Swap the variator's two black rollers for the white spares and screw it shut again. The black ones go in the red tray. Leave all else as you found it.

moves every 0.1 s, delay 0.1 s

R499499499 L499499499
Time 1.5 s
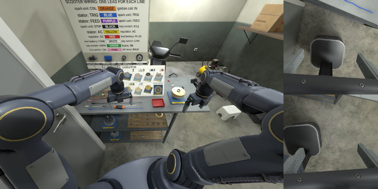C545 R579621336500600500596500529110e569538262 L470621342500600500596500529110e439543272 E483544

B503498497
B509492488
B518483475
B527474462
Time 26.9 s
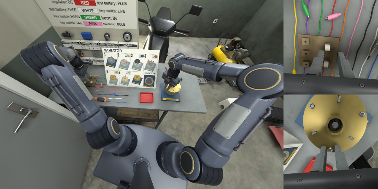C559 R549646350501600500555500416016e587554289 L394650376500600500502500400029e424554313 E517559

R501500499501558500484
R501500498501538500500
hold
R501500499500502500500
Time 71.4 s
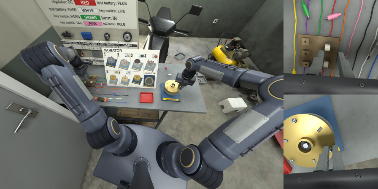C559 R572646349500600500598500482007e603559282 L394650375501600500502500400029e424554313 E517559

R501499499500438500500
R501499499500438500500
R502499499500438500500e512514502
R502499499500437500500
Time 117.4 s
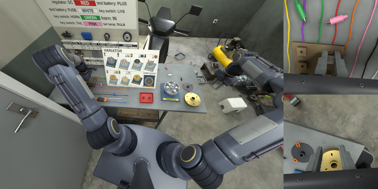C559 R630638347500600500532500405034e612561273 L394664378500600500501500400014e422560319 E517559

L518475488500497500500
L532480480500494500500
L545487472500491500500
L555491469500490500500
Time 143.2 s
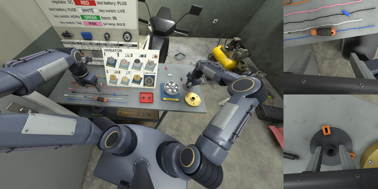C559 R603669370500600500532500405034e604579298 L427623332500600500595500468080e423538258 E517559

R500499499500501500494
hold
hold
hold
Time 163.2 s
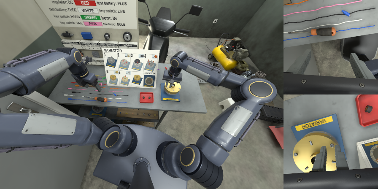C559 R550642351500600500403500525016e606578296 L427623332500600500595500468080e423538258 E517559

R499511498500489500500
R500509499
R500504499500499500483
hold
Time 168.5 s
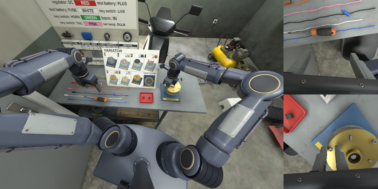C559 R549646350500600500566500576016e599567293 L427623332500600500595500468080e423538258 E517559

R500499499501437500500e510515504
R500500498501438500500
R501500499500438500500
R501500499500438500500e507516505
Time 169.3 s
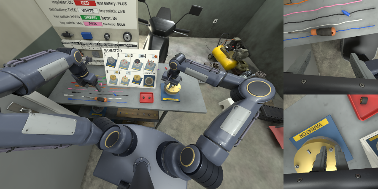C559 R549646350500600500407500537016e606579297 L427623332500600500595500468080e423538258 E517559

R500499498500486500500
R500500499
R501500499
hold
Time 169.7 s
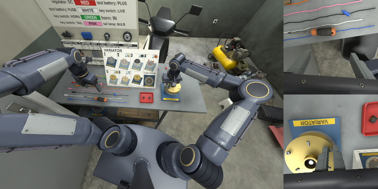C559 R549646350500600500400500504009e607580297 L427623332500600500595500468080e423538258 E517559

hold
hold
R501500499500525500500e498497500
R501500499500550500500
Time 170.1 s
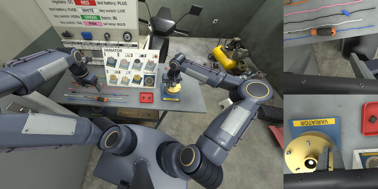C559 R549646350499600500400499505007e607580297 L427623332500600500595500468080e424538258 E517559

R501500499500561499500e494487498
R501500499500563499500
R501500499500564500500
R501500499500563500500e493487497
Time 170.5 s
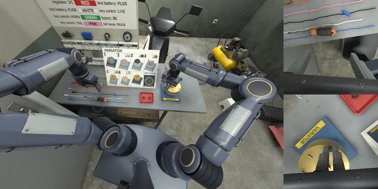C559 R549646350500600500432500574007e605576296 L427623332500600500595500468080e424538258 E517559

R501500499500563500500
R501500499500563500500
R501500499500563500500e490487497
R501500499499562500500
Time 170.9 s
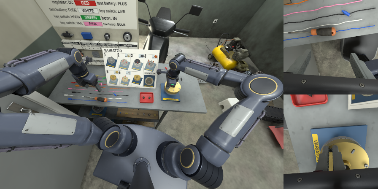C559 R549646350499600500517500599007e602570294 L427623332500600500595500468080e424538258 E517559

R501500498499563500500
R501501498500562500500e489487497
R501501498500563499500
R501501498499562500500
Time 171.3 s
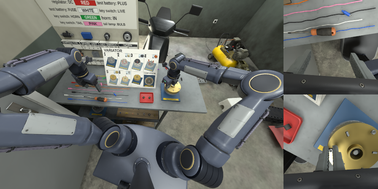C559 R549646350499600500582500558007e597564292 L427623332500600500595500468080e424538258 E517559

R501501498499561500500e488488497
R501501498500563500500
R501501498500562500500e488489497
R501501498500563500500
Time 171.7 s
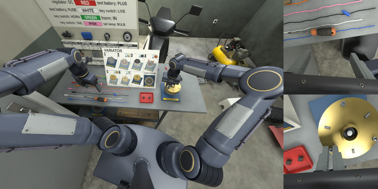C559 R549646351500600500593500462007e592558291 L427623332500600500595500468080e424538258 E517559

R501501498500562500500
R500501498500563500500e486491498
R500501498500562500500
R500501498500559500510
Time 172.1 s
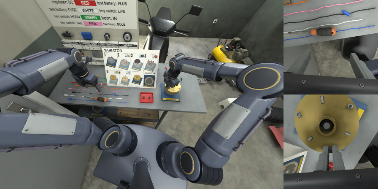C559 R550646350500600500528500404007e586554290 L427623332500600500595500468080e424538258 E517559

R500501499500536500509
R500501499500515500500
hold
R500499499500496500500
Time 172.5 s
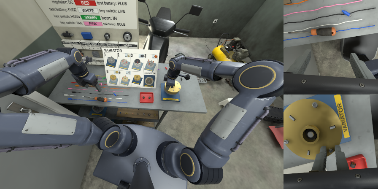C559 R550647350500600500473500404017e582551289 L427623332500600500595500468080e424538258 E517559

R500498498500476500500
R500497499500454500500e514508502
R501498499500442500500
R501499499500441500500
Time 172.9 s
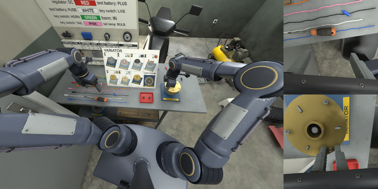C559 R549646350500600500494500400016e585553289 L427623332500600500595500468080e424538258 E517559

R500499498500441500500
R500499499500439500500e515512504
R501500499500440500500
R501500499500441500500
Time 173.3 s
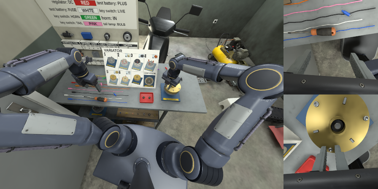C559 R550646350500600500572500430016e590557290 L427623332500600500595500468080e423538258 E517559

R500500499500441500500
R500499499500440500500e513514505
R500500499500440500500
R501500499500440500500
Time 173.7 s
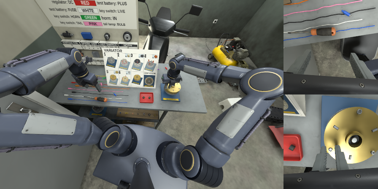C559 R550646350500600500598500519016e596562292 L427623332500600500595500468080e424538258 E517559

R500500499500441500500e510514504
R500499499500441500500
R500499499500439500500e510515504
R500499499501440500500
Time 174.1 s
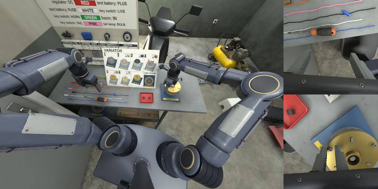C559 R549646350500600500549500587016e600567294 L427623332500600500595500468080e423538258 E517559

R500500499501440500500e509515504
R501500498500440500500
R500500499500440500500
R500499499500440500500e507516505
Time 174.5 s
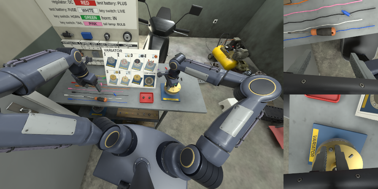C559 R549646350500600500467500594016e604573295 L427623332500600500595500468080e423538258 E517559

R500500499500441500500
R501501499500440500500
R500501499501440500500e506514503
R500500499501444500484
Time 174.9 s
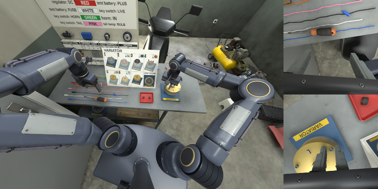C559 R550646350500600500407500536016e606579297 L427623332500600500595500468080e423538258 E517559

R500500499500464500500
R500499499500487500500
hold
R501499499500500500500
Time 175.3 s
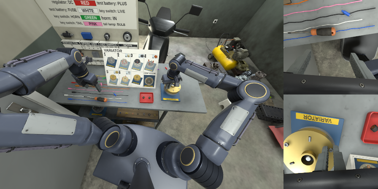C559 R549647350500600500401500483010e607582298 L427623332500600500595500468080e423538258 E517559

hold
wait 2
R501499499500525500500
R501499499500550500500e497491498
R501499499500561500500
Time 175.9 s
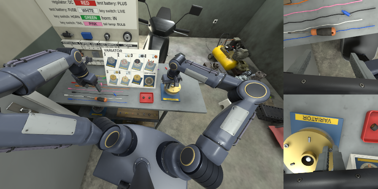C559 R549647350500600500400500496008e607581297 L427623332500600500595500468080e423538258 E517559

R501499499500562500500e495488497
R501499499500562499500
R501499499500563499500
R501499499500562500500e493486496
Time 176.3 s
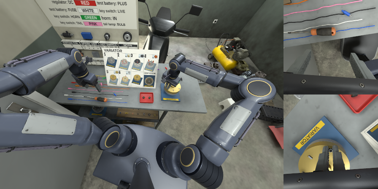C559 R549647350500600500434500575008e605576296 L427623332500600500595500468080e423538258 E517559

R501499499500562500500
R501499499500562500500e492487497
R501499499500563499500
R501499499500562500500
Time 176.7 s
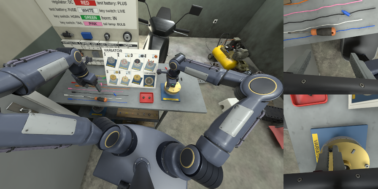C559 R549647350499600500517500599008e602570294 L427623332500600500595500468080e424538258 E517559

R501499499500562500500e490487496
R501499499500562500500
R501499499500562500500e489488497
R501499499500562500500
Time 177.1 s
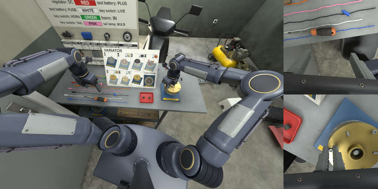C559 R549646350499600500588501548008e597564293 L427623332500600500595500468080e423538258 E517559

R501499499500562500500
R501499499500562499500e488488497
R501499499500563499500
R501499499500561500500
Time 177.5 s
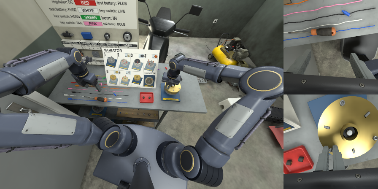C559 R549647350500600500592500461008e592559291 L427623332500600500595500468080e424538258 E517559

R501499499500562500500
R501499499500562500500e487490497
R501499499500563500500
R501499499500562500500
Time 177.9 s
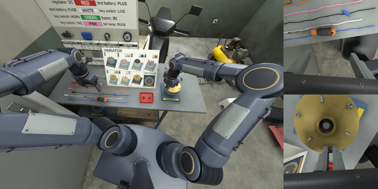C559 R549647350500600500527500404008e587554290 L427623332500600500595500468080e424538258 E517559

R501499499500558499510
R501499499500538499508e491495498
R501499499500515500500
R501499499500503500500
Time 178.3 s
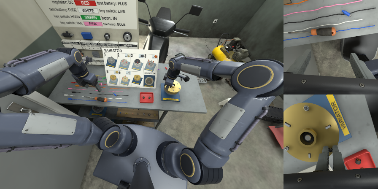C559 R550647350500600500453500411008e581551289 L427623332500600500595500468080e424538258 E517559

hold
hold
R500499498501495500500
R500498498500475500500
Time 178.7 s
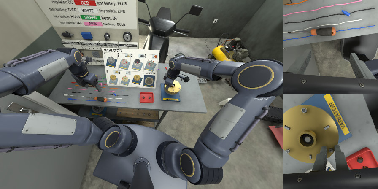C559 R550647350500600500451500413016e581551289 L427623332500600500595500468080e424538258 E517559

R500497499500452500500
R501498499500441500500e516510503
R501499499500438500500
R501500499500438500500
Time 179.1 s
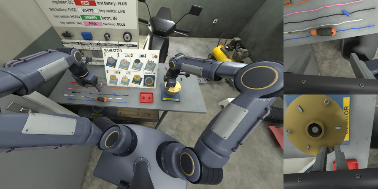C559 R550646350500600500506500400016e585553289 L427623332500600500595500468080e424538258 E517559

R500500499500437500500
R500499499500437500500e516513504
R500499499500437500500
R501500499500437500500
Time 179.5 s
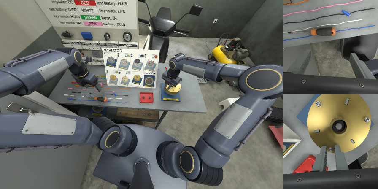C559 R549646350500600500574500433016e591557291 L427623332500600500595500468080e424538258 E517559

R500499499500438500500
R500499498500438500500e513515505
R500500499500439500500
R501500499500437500500
